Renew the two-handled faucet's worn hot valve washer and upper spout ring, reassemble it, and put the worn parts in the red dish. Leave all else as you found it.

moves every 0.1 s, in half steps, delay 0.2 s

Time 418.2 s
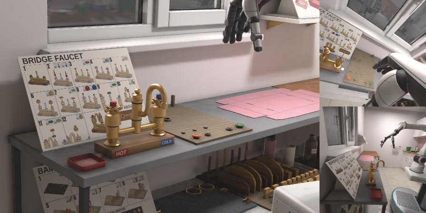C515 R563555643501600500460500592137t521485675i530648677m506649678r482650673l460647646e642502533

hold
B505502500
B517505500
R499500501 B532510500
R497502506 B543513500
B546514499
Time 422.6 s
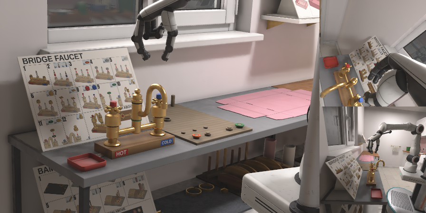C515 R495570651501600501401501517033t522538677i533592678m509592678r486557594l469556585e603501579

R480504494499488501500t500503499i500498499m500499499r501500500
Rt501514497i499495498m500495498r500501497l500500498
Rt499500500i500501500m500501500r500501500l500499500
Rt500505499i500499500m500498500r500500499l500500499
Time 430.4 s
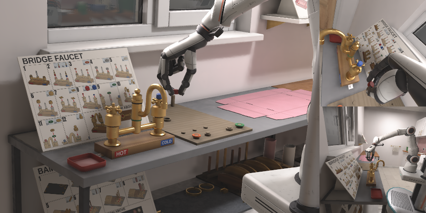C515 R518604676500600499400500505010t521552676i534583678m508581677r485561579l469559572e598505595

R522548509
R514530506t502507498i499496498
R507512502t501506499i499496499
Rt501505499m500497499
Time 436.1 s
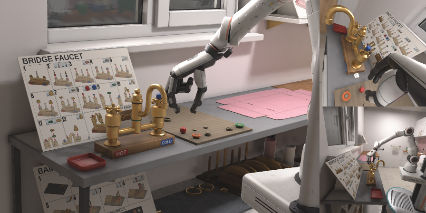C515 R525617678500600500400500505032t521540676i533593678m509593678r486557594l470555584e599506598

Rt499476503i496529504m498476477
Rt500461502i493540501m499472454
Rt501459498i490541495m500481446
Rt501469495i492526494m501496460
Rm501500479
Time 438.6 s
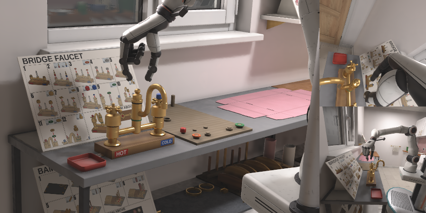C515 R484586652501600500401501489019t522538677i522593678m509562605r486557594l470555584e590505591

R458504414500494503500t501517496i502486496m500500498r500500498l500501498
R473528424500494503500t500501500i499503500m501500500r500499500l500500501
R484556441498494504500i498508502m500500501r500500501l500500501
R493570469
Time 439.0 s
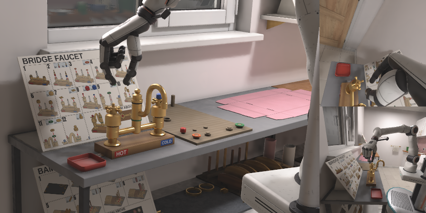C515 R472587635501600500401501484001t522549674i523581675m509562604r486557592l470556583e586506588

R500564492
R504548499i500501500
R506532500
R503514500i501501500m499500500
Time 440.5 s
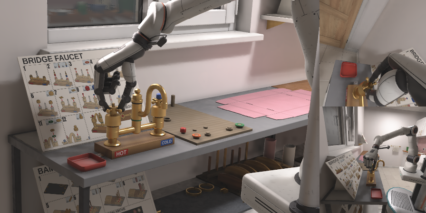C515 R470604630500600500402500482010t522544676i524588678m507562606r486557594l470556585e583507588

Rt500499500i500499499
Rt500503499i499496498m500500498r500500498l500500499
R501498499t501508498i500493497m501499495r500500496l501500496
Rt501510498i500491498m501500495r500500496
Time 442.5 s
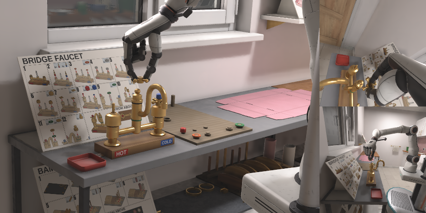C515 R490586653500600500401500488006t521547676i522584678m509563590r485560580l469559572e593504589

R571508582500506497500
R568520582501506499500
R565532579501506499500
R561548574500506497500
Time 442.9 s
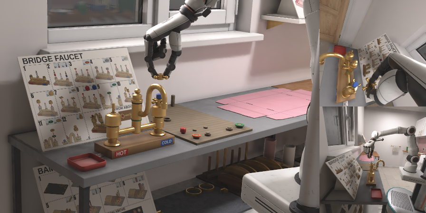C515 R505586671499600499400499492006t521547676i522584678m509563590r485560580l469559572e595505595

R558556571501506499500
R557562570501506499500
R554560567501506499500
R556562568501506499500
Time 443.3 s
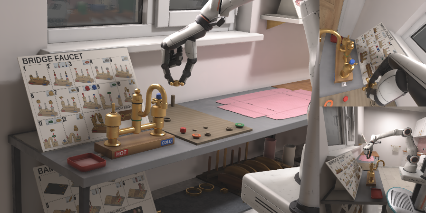C515 R519596687500600499400500497006t521547676i522584678m509563590r485560580l469559572e596509604

R556562568503506500500
R554560567503506500500
R553560566501506499500
R550562563501506499500
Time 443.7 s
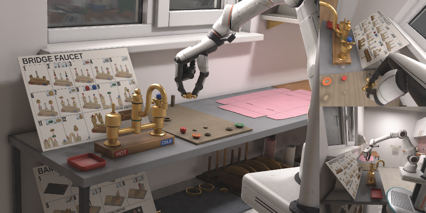C515 R532612704500600499400500501006t521547676i522584678m509563590r485560580l469559572e597516618

R543564555t499509498m500501499r500502499
R526558531503502500500
R510550510
R501536499
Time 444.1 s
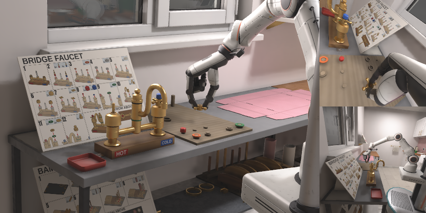C515 R541624715500600499400500504006t520547676i522584678m509564589r486560580l469559572e598523627

R500522497
R500508497
hold
hold
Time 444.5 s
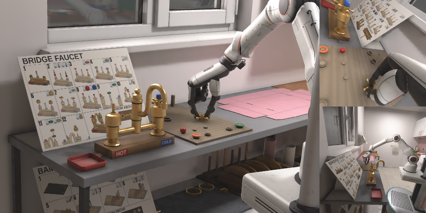C515 R543633717500600499400500505007t519547676i522584678m509564589r486561579l469559572e598526630

R500500497t502507498i501494498
Rt500502499i500498499
Rt500499500i500501500
Rt500499500i500501500
Rt500498500i500502500
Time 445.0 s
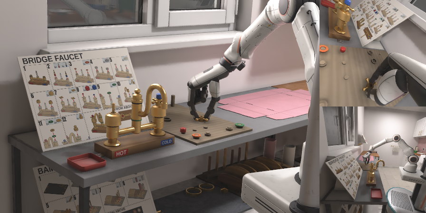C515 R543634717500600500400500505008t519546676i522585678m509564589r486561579l469559572e598526630

R501496499t500498500i500502500
R501484499t500495500i499505500m500499502r500499502l500499502
R500470497t501492500i499509500m500500503
R493450490t502494500m500500507r500497508l501497507
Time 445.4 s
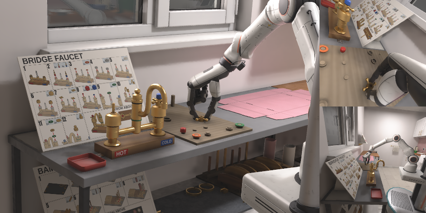C515 R543633717500600500400500505012t519544676i522588678m509564589r486561579l469559572e598526630

R485436478m500496509r500498505l501498505
R470428459t501499500m499498510r500498509l502497505
R457430442m499501506r500499507l501498504
R451432433m500502505r500499506
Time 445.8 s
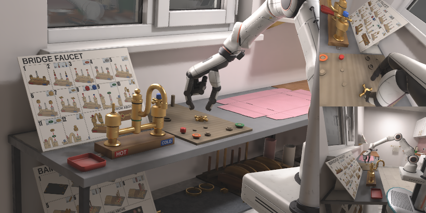C515 R540622714500600500400500505021t521537676i521597678m509561598r486558586l469556578e598522625

R451434433m500500503l500500502
R451434433l501501502
R450434432m500500502
R451434433l500501502
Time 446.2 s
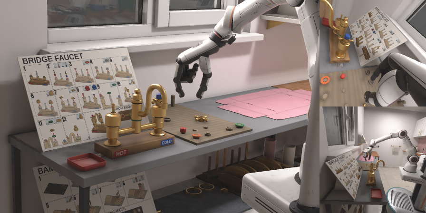C515 R528606698500600501400500505022t521537676i522597678m509562604r486557593l470554583e597511610

R453434435
R450436432
R452440430
R447448426
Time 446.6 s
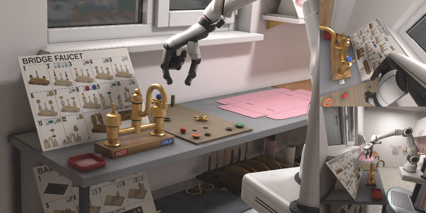C515 R518594686500600501400500505022t521537676i522597678m509562605r486557594l469555585e597507601

R445460420
R442476417
R442486414
R442494414
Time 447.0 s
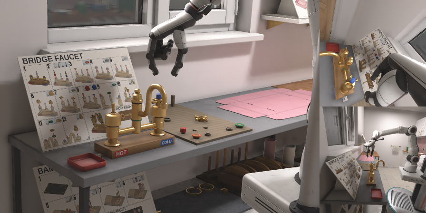C515 R503584668501600500400501505022t521537676i522597678m509562605r486557594l469555585e597503589

R444500413
R446514419
R454530430
R472552458
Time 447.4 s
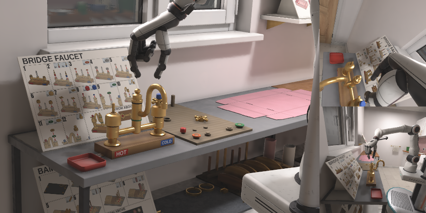C515 R490585650501600500400501505022t521537676i522597678m509562605r486557594l469555585e597502583

R492562486
R501552499
R504532502
R504514502
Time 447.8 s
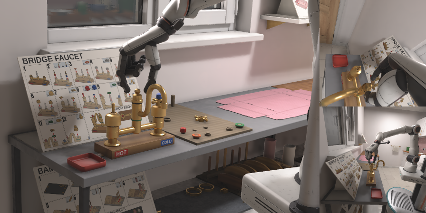C515 R486596644501600500400501505022t521537676i522597678m509562605r486557594l469555585e595503584

hold
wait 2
Rt501504500i500496500
hold
Rt500504500i499496500
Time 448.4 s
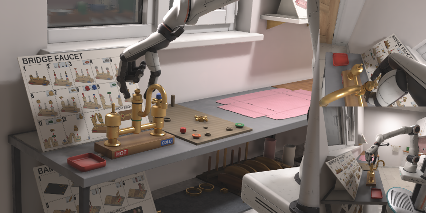C515 R486598644500600500400500505021t521537676i522596678m509562605r486557594l469555585e594503584

R501498499500498500500t500503500i500496500
Rt500503500i500496500
R504500499500498500500t500503500i500495500
R504500499500490500500t500498500i500495500
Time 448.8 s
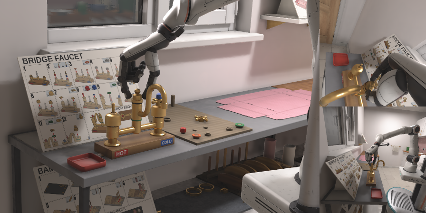C515 R486598644500600500400500504014t521542676i522591678m509562606r486557594l469555585e594503584

R503498500500476500500i501495500
R504498502499462501500t500505499i501494498m500500499r500500499l501500499
R504498502499452501500t501513497i502489496m500499495r500500496l501501496
R504500499500448500500t501518495i502483494r500500496
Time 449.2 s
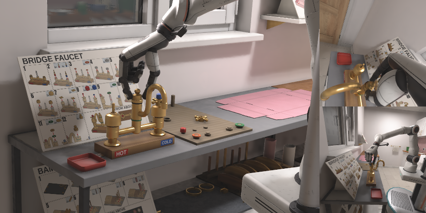C515 R486598644500600500401500488013t521542676i522588679m509562605r486557594l470555584e592504587

R504498499499448499500t501515496m500500495r500500496l501501496
R503498497497448500500i503482494m500500495r500500496l501501497
R504498499497448500500i503483495r500500496l501501497
R506498497499448499500m500500496r500501496l500501497
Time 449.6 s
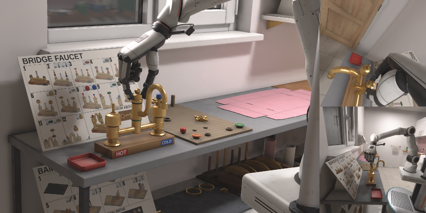C515 R486598644499600501413500450009t522545676i522588678m509562599r486557588l470557579e585509596

R504498499499448499500m500500496r500501496l500501497
R504500499499446499500
R504500499497450497500i503482494m500500496r499501496l500501497
R504500499499458496500
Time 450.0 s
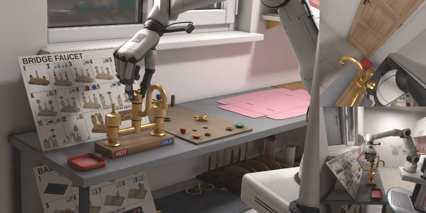C515 R486598644499600501436500423009t521546676i522589678m510562594r486558584l470558576e578514602

R504500499500468497500m500501497r499502498l500501498
R506498500500484497500
Ri503483495m500502498r500502499
hold
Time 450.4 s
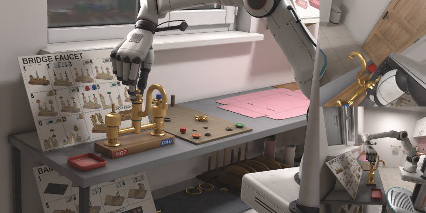C515 R486598644499600500461500408009t520546676i522588678m510563590r486559580l469559573e570521608

hold
R503498500500500500500
hold
R504498499
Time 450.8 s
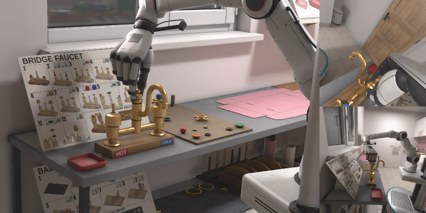C515 R486598644500600500461500408010t520546676i522589678m510564589r486560580l469559573e570522608

hold
R503498500500500500500
hold
hold
hold
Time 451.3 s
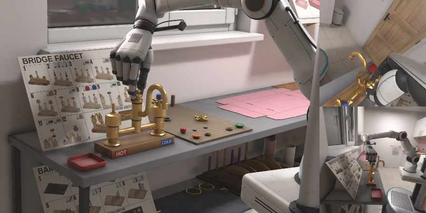C515 R486598644500600499462499407010t521546676i522588678m510564589r486560580l469559573e569522608

R506498500t502510498i501488497
R507500499t500503499i500496499
R507500499t500499500i500501500
hold
R506498500501506499500t501498500i501501500
R503498500501512499500t501498500i500502500r501500500l499500500
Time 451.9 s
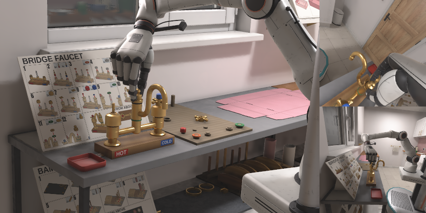C515 R486598644499600499462499407012t520544676i522590678m510564589r486560580l469559573e570522608

R503496500500518500500t501497500
R503494500500524500500t500499500i500502499
R503492500501530501500t500499500m500499502r499499502l501500502
R504492499501534501500i500501500m500498504l502498503
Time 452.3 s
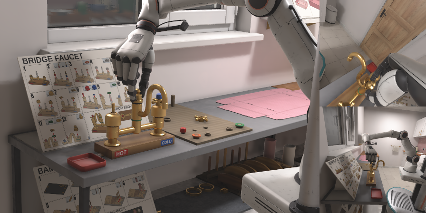C515 R486598644501600500452500412016t521541676i522593678m510564589r487560580l468559573e571520607

R504492499500536503500t500498500m499499508r500496505l501499504
R503492500500536503500m499500508r500498508l501498506
R503492500501536501500t500498501m500500506l500499505
R501492499501536501500m500501505r500500504l500500504
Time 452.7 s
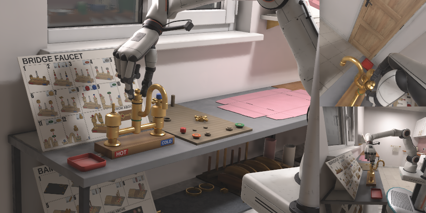C515 R487597644501600499432500427017t521540676i522594678m509562595r486557584l469558576e577515603

R503492497501536501500m500500503r500500503l500500502
R504492499501536501500t501500500m500500503r500500503l501500502
R503492500501536501500m500500503r500500503
R503492500501536501500l500499502
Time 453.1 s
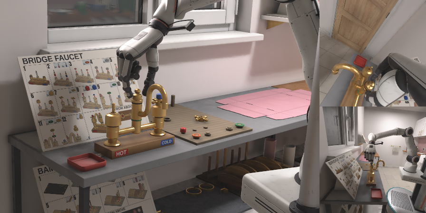C515 R487596644501600499413500451019t521539677i522595678m509562602r486557592l469557582e585509596

R503492497501534501500m499500503l500499501
R503490497503534503500l500499501
R501492499503536503500i499500500l501499501
R504492499501536501500
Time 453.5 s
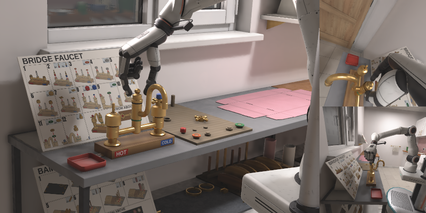C515 R487595645500600499403500476019t521539677i522594678m509562605r486557593l469556584e590505590

R504494499501532499500
R501494499503526500500
R501494499501518501500
R503494500501510501500i500499500
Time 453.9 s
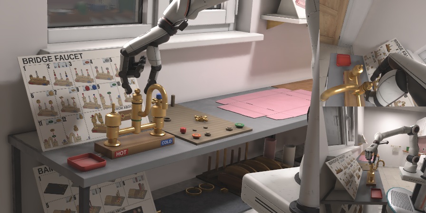C515 R487594645501600499400501498019t521539677i521595678m509562605r486557593l470555585e594503586

hold
R501498499500502500500i501499500
Rm499500500
hold
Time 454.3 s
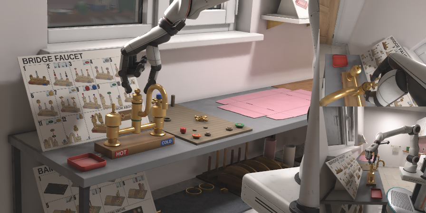C515 R487594645500600500400500505019t521539677i522595678m509562605r486557593l470555585e596502583

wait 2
R506498500
hold
Rm499500500
hold
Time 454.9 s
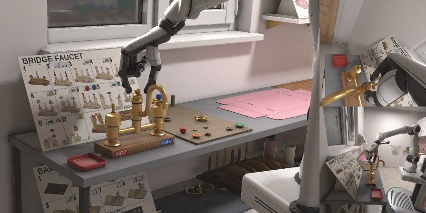C515 R487594645500600499400500506018t521539677i523594678m508562605r486557593l470555585e596502583

hold
R500498500i501500500m499500500
R497498500
R497498500m498500500
Ri501500500
hold
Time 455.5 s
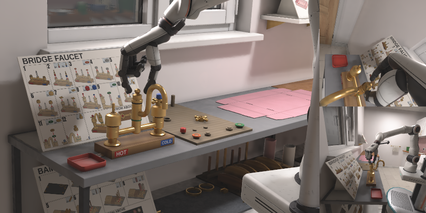C515 R486594645500600499400500506018t521539677i524594678m506562605r486557593l470555585e595503584

Ri501501500
Rt500503500i499499500m501500500
Rt500505500i498497500
Rm501500500
Rt500504500i498496499m501500500
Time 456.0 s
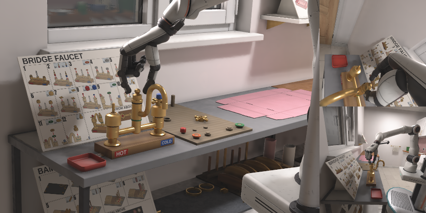C515 R486594645500600499400500506015t522542677i525593679m506562605r486557593l470555585e595503584

Rt500504500i499495500
Rt500504500i499495500
Rt499504500i499495500m501500501
Rt500499500i500494500
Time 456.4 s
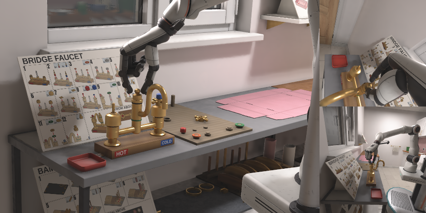C515 R486594645500600499400500506007t522547677i523587679m507562605r486557593l470555585e595503584

Rt500499500i500494500
Rt500502499i499499499
Rt500508498i500494497m500500498r500501499l500500499
Rt501513497i502489496m501499495r500500496l501500496
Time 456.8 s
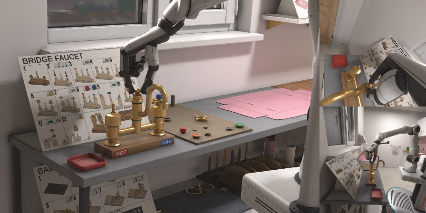C515 R486594645500600499400500506005t521546677i523583679m508562606r486557593l470555585e595503584

Rt501516496i502485495m501499495
Rm500500495r499500496l501501496
Rt501514496m500500495r499500496l501501496
Rr500500496
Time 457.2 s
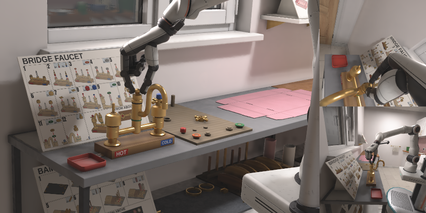C515 R486594645500600499400500506002t521549676i522582678m509562600r486557589l470556580e595503584

Rm500500496r500501496l500501497
Rm500500496r500501496l500501497
hold
Rm500500496r500501497l500501497
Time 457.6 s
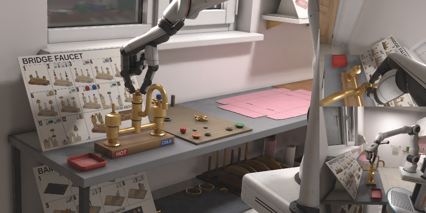C515 R486594645500600499400500506002t521549676i522582678m509562595r486557584l470557576e595503584

hold
Rm500501497r499502498l500501498
hold
Rm500502498r499502499l500501499
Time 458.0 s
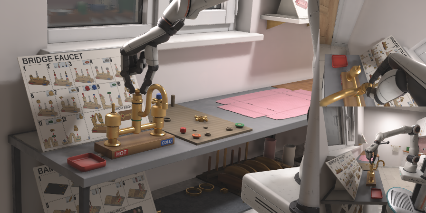C515 R486594645500600499400500506003t521549676i522582678m509563591r486559580l469559573e595503584

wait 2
Rt501508498i501492498m500499502r500499502l500499502
Rt500496500i500504500m500499504r500499503
Rt500495500i500505500m500499505r500499504l501499503
Rm500500504r500499503l501499503
Ri500502500m500500503r500499503
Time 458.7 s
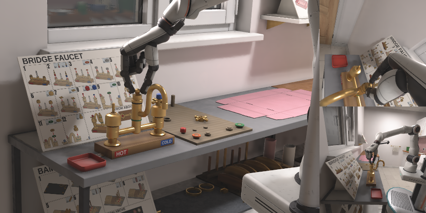C515 R486594645500600499400500506008t521546676i523585678m510563593r486559583l468558575e595503584

Rl501500502
Rt500501500i500498500m500500502r500500502
Rt501507499i501493499
Rt501515497i501485497m500500502r500500502l500500501
Rt502519495i502482495
